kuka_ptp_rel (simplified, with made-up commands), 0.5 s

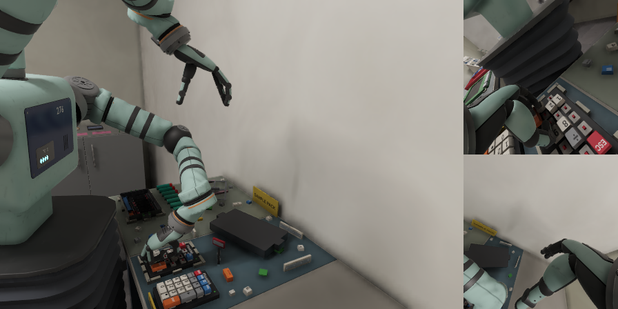R joints 136 47 -88 111 -114 96 -116, 403 4 1225, 0 0 -100, 100 0 0, 81, tips 13 -10 103, 18 89 104, 3 90 105. L joints 68 21 -81 89 129 -96 -52, 296 -3 822, 2 16 -99, 94 33 7, 15, tips 14 -19 90, 15 -58 88, 5 -36 62. Torso joints 275. Base. Camera 391 -612 1297, 12 95 -30, 99 -12 2

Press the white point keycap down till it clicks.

R: PTP_REL {A1 0.40, A2 0.08, A3 0.23, A4 0.61, A5 0.05, A6 0.33, A7 0.45}
L: PTP_REL {A1 3.44, A2 2.48, A3 0.85, A4 5.48, A5 3.21, A6 -0.63, A7 4.01}
L: GRIP(0.0)
L: SET_thumb({thumb_x 2.6, thumb_y -21.2, thumb_z -7.8})
L: SET_index({index_x 4.4, index_y 20.9, index_z -11.8})
L: SET_middle({middle_x 0.0, middle_y 0.1, middle_z -2.6})
